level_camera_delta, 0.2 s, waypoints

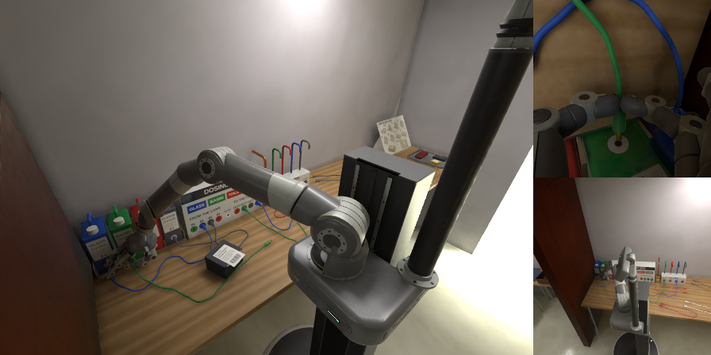R -562 799 696, -39 90 -20, -72 -43 -55, 0, tips 0 -15 159, 30 93 177, 0 8 162, -30 93 177. Base. Camera 841, -1 48 88, 100 1 0

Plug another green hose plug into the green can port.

R494500505498501499500t500511493i500501499m500484490r500502499 B500500500
